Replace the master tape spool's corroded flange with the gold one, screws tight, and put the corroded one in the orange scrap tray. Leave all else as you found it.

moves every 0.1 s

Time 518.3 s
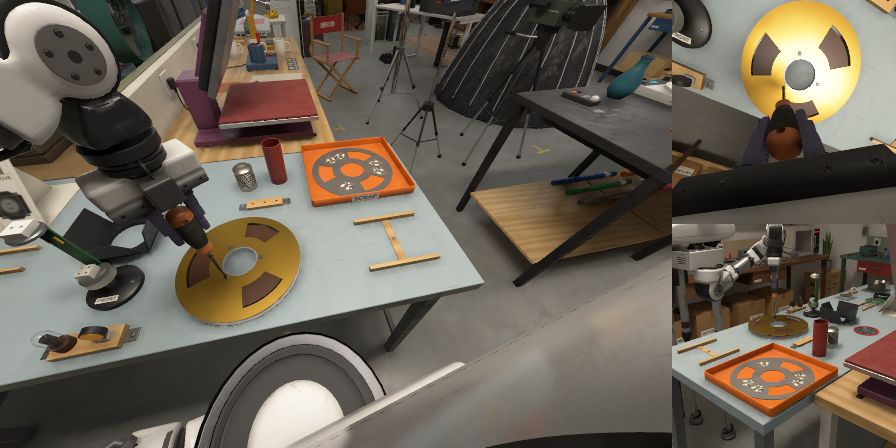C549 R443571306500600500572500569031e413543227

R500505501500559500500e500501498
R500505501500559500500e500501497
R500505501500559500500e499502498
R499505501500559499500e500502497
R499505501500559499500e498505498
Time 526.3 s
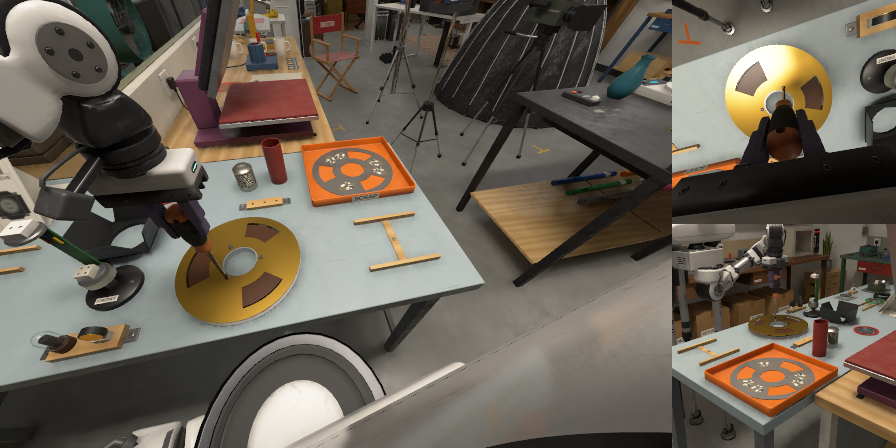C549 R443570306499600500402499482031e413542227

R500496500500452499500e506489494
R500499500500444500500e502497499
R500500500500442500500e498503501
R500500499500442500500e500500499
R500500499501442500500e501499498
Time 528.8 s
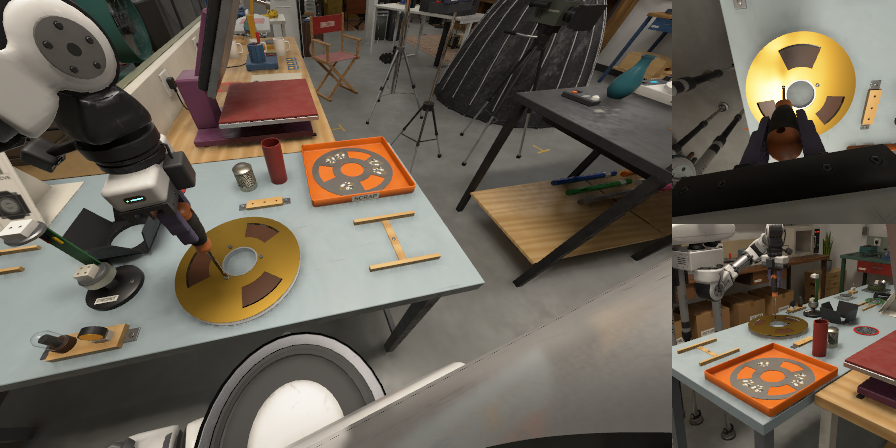C549 R443570306500600500464500593031e414541226

R500507500500530500500e494511503
R500506500500548500500e499504499
R500505500500557500500e500502498
R500505500500559500500e501500497
R500505500500559500500e499503499
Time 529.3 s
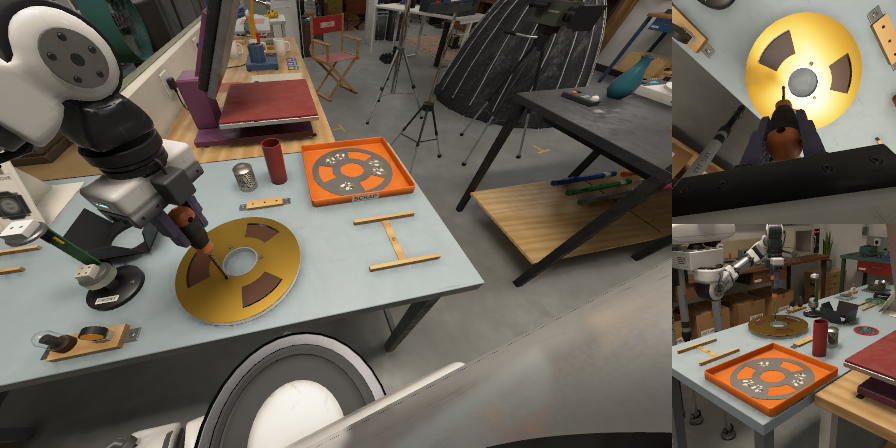C549 R443571306500600500539500592031e413543227

R500505500500559500500e500502498
R499505501500559500500e499503499
R499505501500559500500e500502499
R499505501500559500500e500501498
R500505501500560500500e500501498
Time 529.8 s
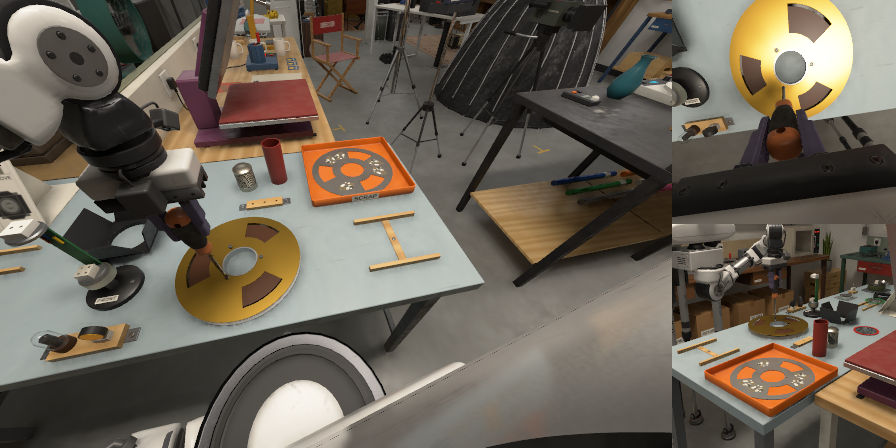C549 R443571306500600500599500515031e413543227

R500505501500560500500e498504500
R500505501500559500500e498505500
R499505501500559499500e498505499
R499505501500559499500e499503498
R500505501500559500500e500501497
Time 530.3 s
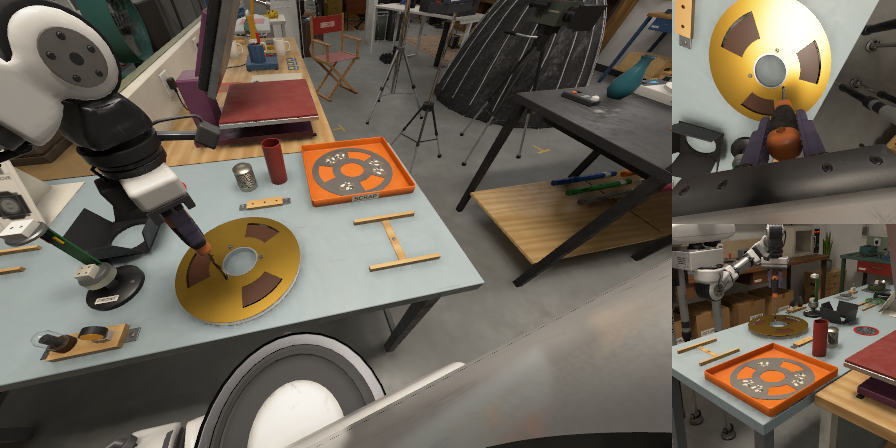C549 R443571306500600499564500423031e413543227

R500505501500559500500e500501498
R500505501500559500500e501500497
R500505501500559499500e499503499
R500504501500560500500e497506501
R500504501499560500500e497505501
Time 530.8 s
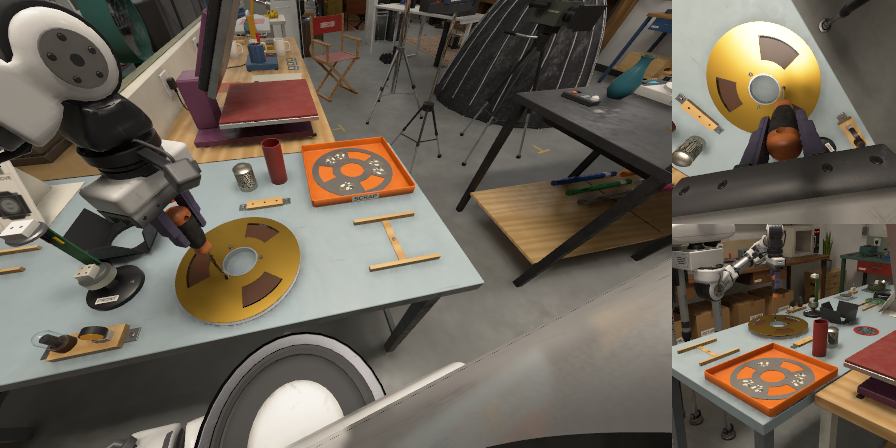C549 R443571306499600500467500406031e413543227

R500504501499559500500e500500499
R500504501499559500500e500500498
R501504501500559500500e498504501
R501504501499555500500e497505501
R500504500500536500500e498505501
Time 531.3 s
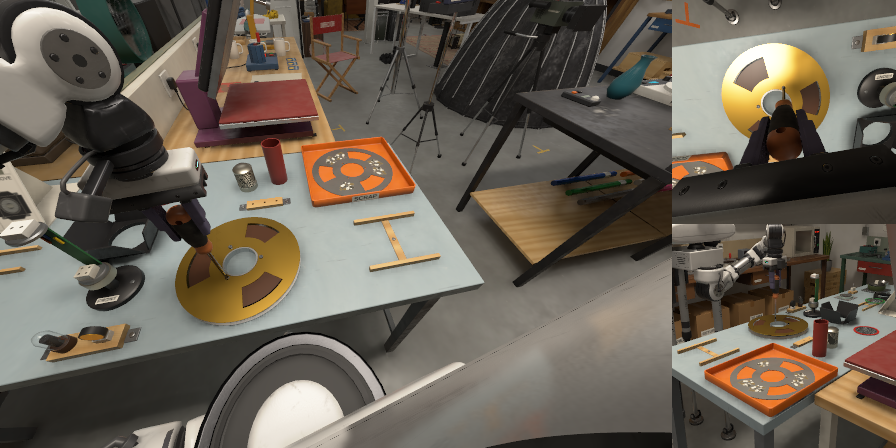C549 R443572306499600500405499470031e412544228

R500504500500516499500e499503499
Re500502499
hold
R500503500500499500500
R500498500500493499500
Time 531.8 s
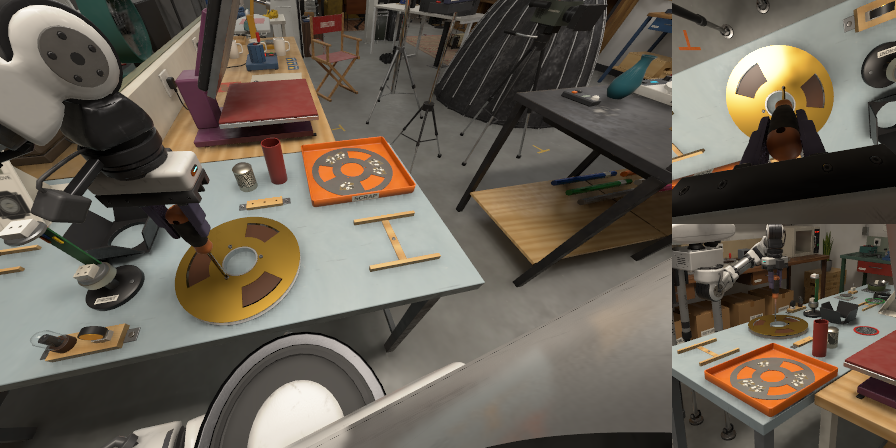C549 R443571306499600500400499491031e412544228

R500494500500485499500
R500494500500468499500e509483493
R500497500500452500500e506489496
R500499500500444500500e502496498
R500500500500442500500e500500500
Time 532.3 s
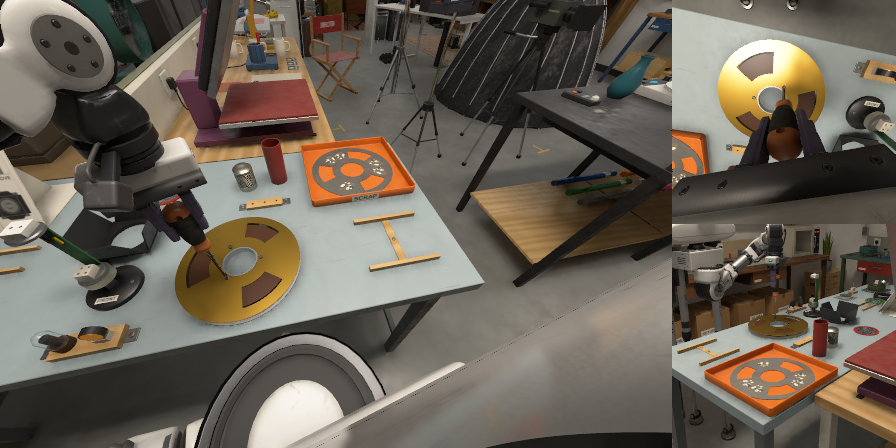C549 R443570306500600500424500435031e415539226

R500499499500442500500e500500499
R500500499500442499500e500500499
R500500500501442499500e499502499
R500500500500442500500e499501501
R500500500500442500500e499502500
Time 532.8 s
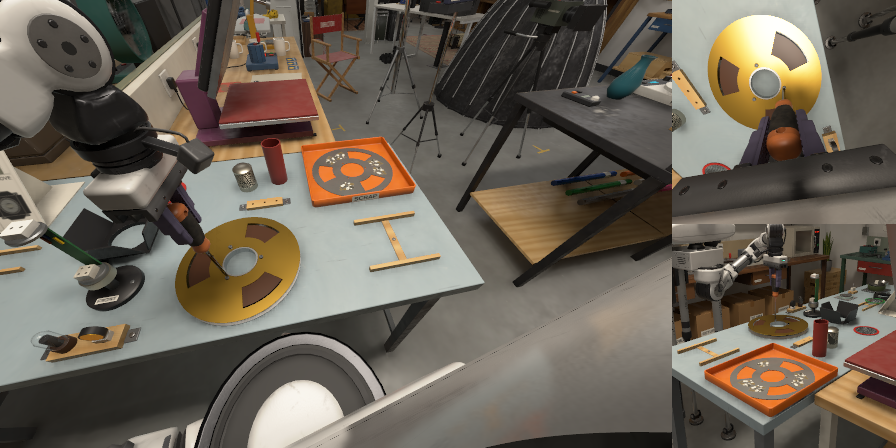C549 R443570306500600500517500401031e415539225

R500500500500442500500e500500499
R500500499501441500500e500501499
R501500499501442500500e501499499
R501500500500442500500e499501500
R501500500500442499500e500500501
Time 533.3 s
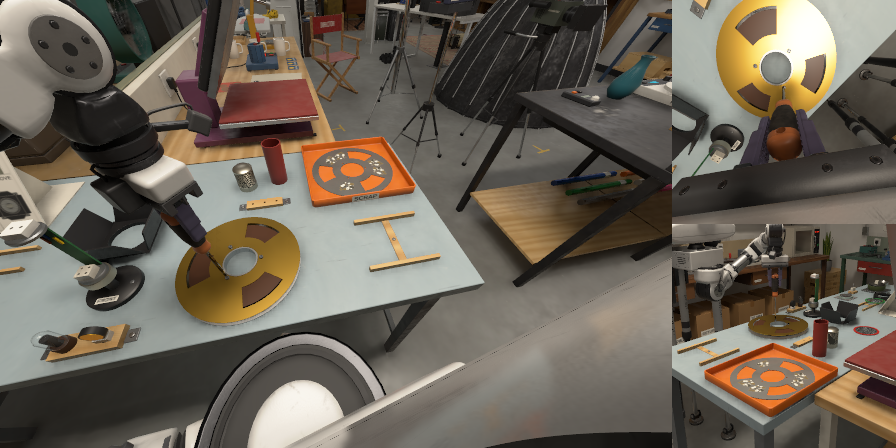C549 R443570306500600500593500464031e415539225

R500500501500442499500e500500501
R500500500501442500500e501499499
R500500500500442500500e501499500
R500500500500441500500e500500501
R500500501500441500500e498502502
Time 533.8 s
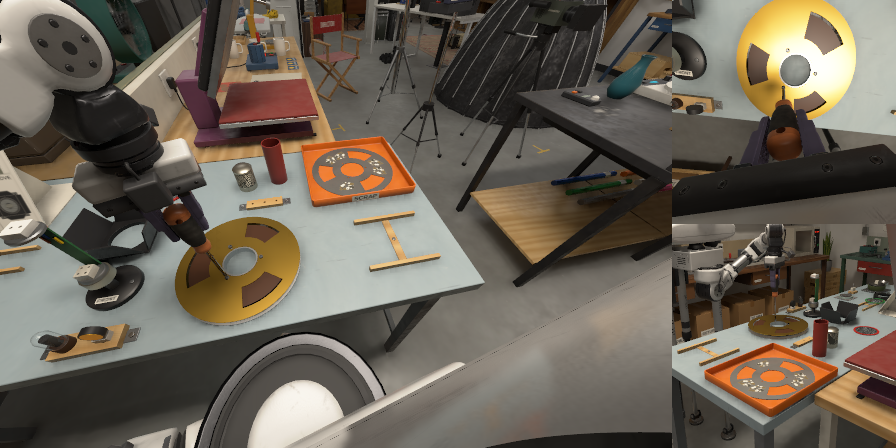C549 R443570306500600500579500561031e415539225

R501500501500442500500e499501501
R501500500500442500500e500500500
R500500500500442500500e499501500
R499500500501442500500e500500499
R499501501501447500500e498503501
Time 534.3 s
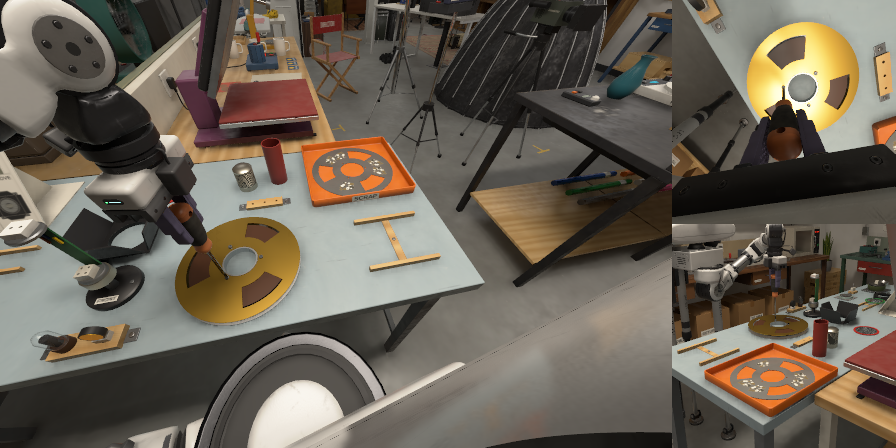C549 R443570306500600500489500599031e415539225

R500505500500471500500e495509504
R500509500500501500500
R500507500500530500500e494511503
R500506500500548500500e499503500
R500505500499557500500e500501499
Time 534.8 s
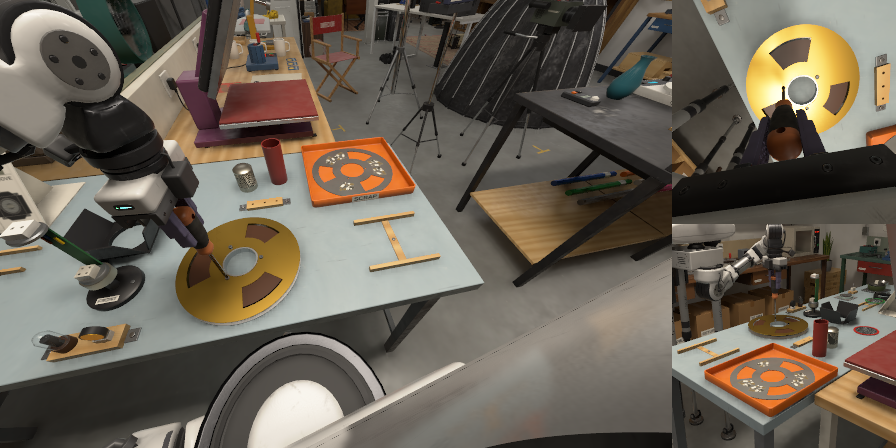C549 R443572306500600500498500600031e413543227

R500505500500559500500e501501498
R500505500500559500500e499503499
R500505500500559500500e498505500
R500505500500559500500e498505500
R499505501500560500500e500501498
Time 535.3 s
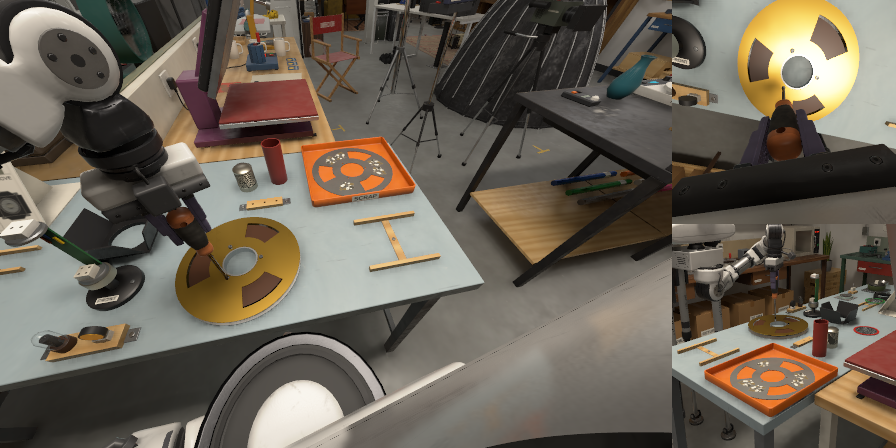C549 R443572306500600500579500562031e412544227

R499505501500560500500e500501498
R499505501500559500500e501500498
R500505501500559500500e499504499
R500505501500559500500e499503499
R500505501500559500500e498504499
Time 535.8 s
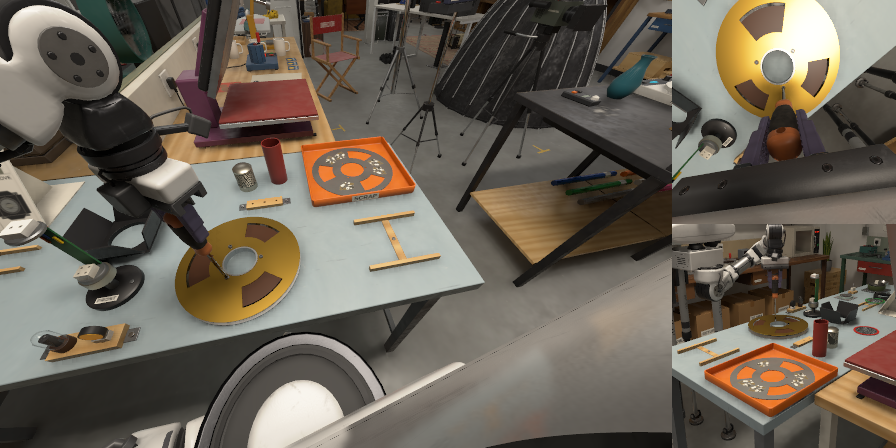C549 R443571306500600499593500464031e413543227

R499505501500559500500e499502498
R499505501500559499500e501500497
R500505501500559499500e500501498
R500505501500559500500e498505501
R500505501500560500500e498504501
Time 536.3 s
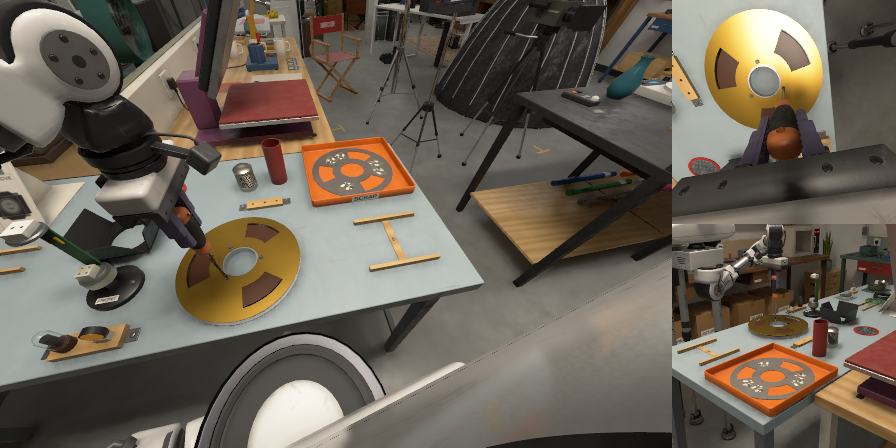C549 R443572306499600500508500400031e413543227

R500504501500560499500e499504500
R500504501500559500500e499503499
R501504501500559500500e499503500
R501504501499559500500e500500499
R500504501499559500500e497506502
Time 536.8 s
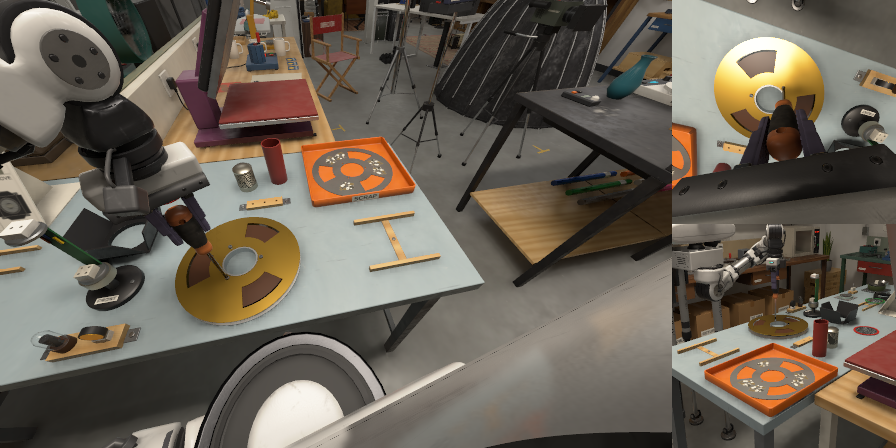C549 R443572306499600500418499442031e413543227

R500504501499555499500e497505501
R500504501499537499500e499501499
Re500500498
hold
hold
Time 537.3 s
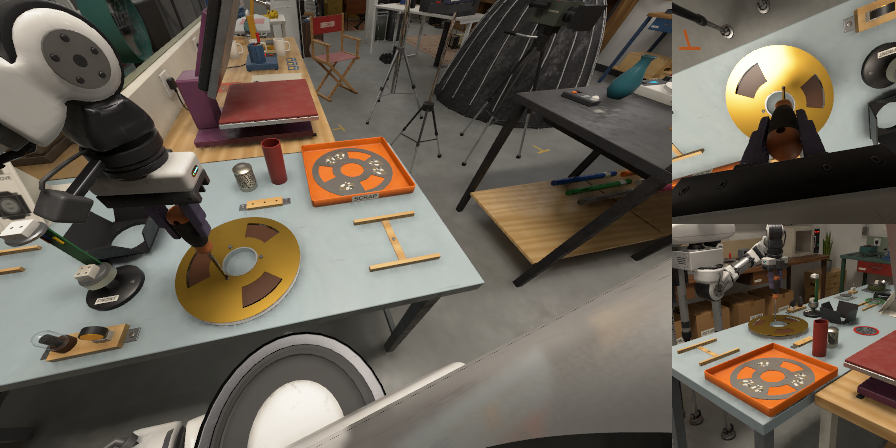C549 R443572307499600500400499491031e412544228

R500499500500494499500
R500494500500485499500
R500493500500467500500e508485493
R500496499500452500500e506489495
R500500499500444500500e503495496
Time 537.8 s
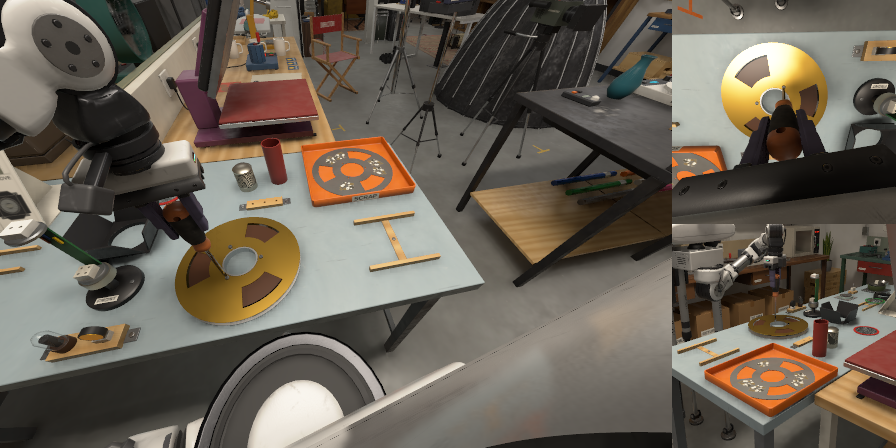C549 R443570306500600500408499460031e415539226

R500500500501442499500e500501499
R500500500501442500500e500501499
R500500500500442500500e499501500
R500500499500442500500e500500500
R500500500500442499500e499501500
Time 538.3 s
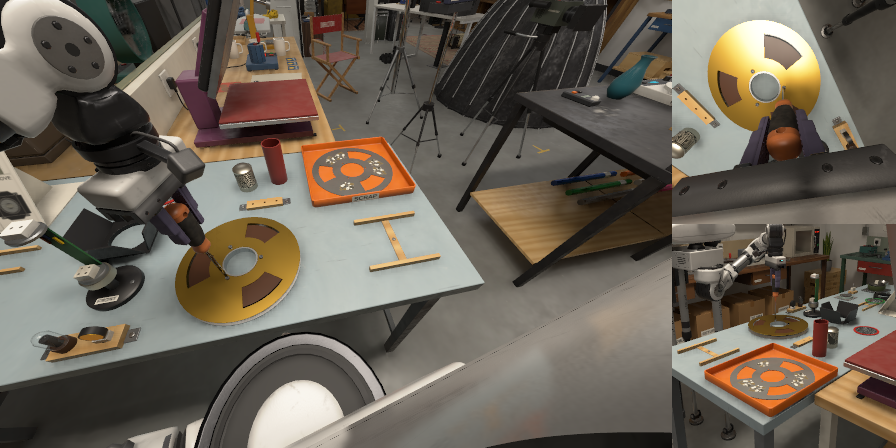C549 R443570306500600500486500401031e415539225

R500500499501442499500e501500499
R501500500501442500500e501499499
R501500500500442500500e500501500
R501499500500442500500e500499500
R500500500500442499500e499501500
